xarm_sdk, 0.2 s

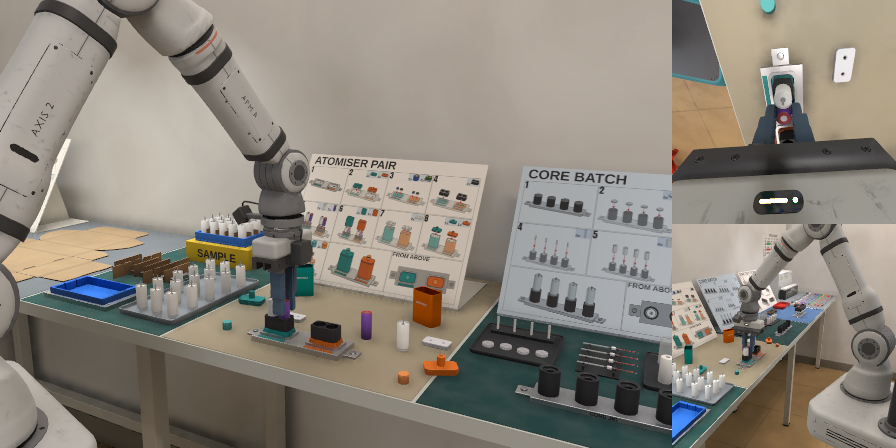R 539 38 862, 0 -1 -100, 96 30 0, 19. Base. Camera -61 -696 1208, 68 70 -21, 72 -70 0
arm.set_servo_cartesian([538.7, 38.2, 862.2, -179.7, 0.3, 107.2])
arm.set_gripper_position(148)
base.move(0.0, 0.0, 0.0)

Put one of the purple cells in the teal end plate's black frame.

arm.set_servo_cartesian([538.7, 38.1, 861.6, -179.8, 0.2, 107.2])
arm.set_gripper_position(251)
